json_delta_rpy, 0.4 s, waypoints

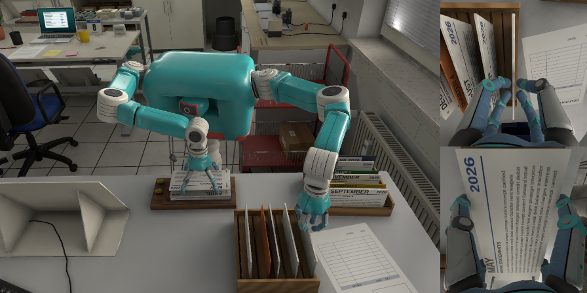R 376 71 812, 0 -1 -100, -83 56 0, 126, tips 0 -82 118, 81 0 118, 0 82 117, -82 0 117. L 576 433 879, 0 0 -100, -83 56 0, 17, tips 0 15 123, 15 0 123, 0 -15 123, -15 0 123. Base. Camera 1230 325 1583, -80 -17 -57, -19 98 -2

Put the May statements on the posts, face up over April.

{"right": {"position": {"x": 0.8, "y": 0.0, "z": -6.7}, "thumb": {"thumb_x": 0.0, "thumb_y": 8.9, "thumb_z": 4.4}, "index": {"index_x": -13.4, "index_y": -4.0, "index_z": 5.8}, "middle": {"middle_x": 0.0, "middle_y": -10.3, "middle_z": 4.9}, "ring": {"ring_x": 13.3, "ring_y": -4.0, "ring_z": 6.0}}, "left": {"position": {"x": 1.0, "y": -0.1, "z": -10.6}, "thumb": {"thumb_x": 0.0, "thumb_y": -0.8, "thumb_z": 0.0}, "index": {"index_x": -0.5, "index_y": 0.0, "index_z": 0.2}, "middle": {"middle_x": 0.0, "middle_y": 0.6, "middle_z": 0.0}, "ring": {"ring_x": -0.1, "ring_y": 0.0, "ring_z": 0.0}}}
